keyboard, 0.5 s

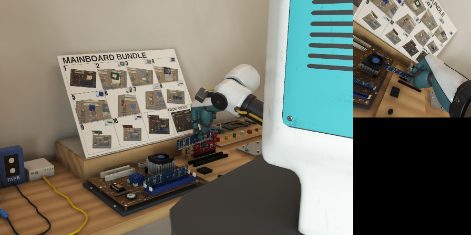R 66 315 1009, -10 97 21, -55 -23 80, 0, tips 15 40 124, 16 54 125, 7 44 66, -10 41 59, -22 41 54. Base. Camera 432, 0 26 97, 100 -1 0

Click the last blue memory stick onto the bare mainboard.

> a49 f22 s107 k2 e1 l5
